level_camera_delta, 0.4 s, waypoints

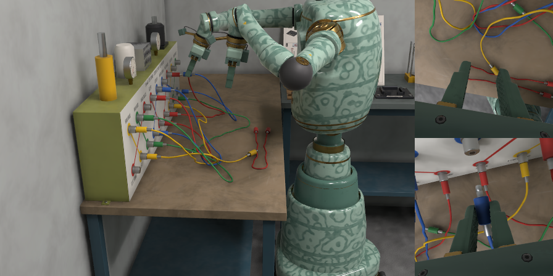R -88 521 1895, -41 91 5, 11 0 99, 16. L 57 474 1592, -18 98 2, 12 0 99, 34. Base. Camera 1586, -1 39 92, 100 3 0

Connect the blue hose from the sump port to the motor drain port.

R477525497499500501484 L500500501 B500500500
